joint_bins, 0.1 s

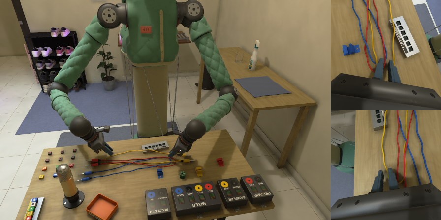R joints 15 43 -24 105 -106 88 -69, 657 -289 35, -7 50 -86, 99 15 0, 14. L joints 35 22 -46 91 -111 92 -71, 722 7 36, -23 -45 -86, -89 46 0, 13. Torso joints 776. Base. Camera 1482 -157 817, -82 14 -56, 17 99 1

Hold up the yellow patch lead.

128 128 128 128 128 128 128 33 128 128 128 128 128 128 128 31 128 128 128 128
